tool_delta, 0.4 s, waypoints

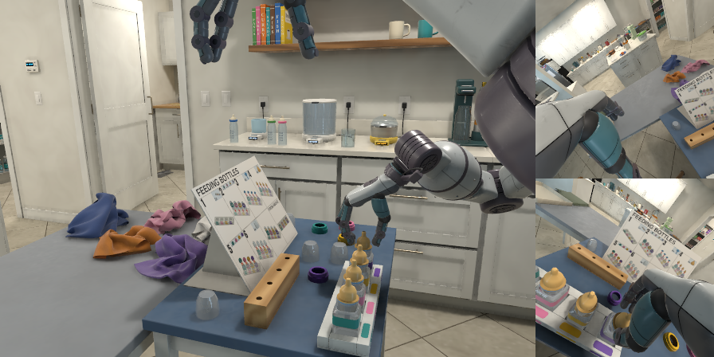R 233 412 976, -1 100 -1, -94 -1 33, 41, tips 22 25 153, 30 86 155, 6 87 154. L -13 -32 602, 0 100 0, 96 0 -29, 119, tips 22 14 152, 30 -130 154, 6 -130 154. Base. Camera 535, 0 25 97, 100 2 0

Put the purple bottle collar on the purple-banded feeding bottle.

R497521449500500486532t499483500i500518500m500518500 L500500500 B500500500
